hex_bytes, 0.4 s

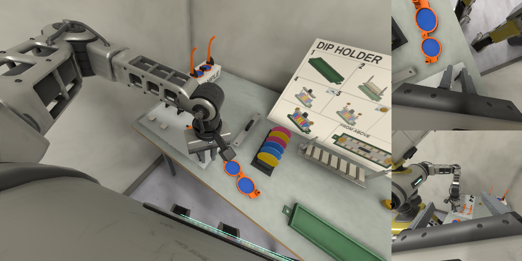R 309 54 120, -92 21 32, 27 -23 93, 110. L 37 402 185, 8 99 -12, -97 5 -24, 21. Base. Head 19 54. Camera 461, 0 81 58, 100 0 0

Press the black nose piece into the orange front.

80080080080080080000073D8D589874186F94DCE9800800800800800
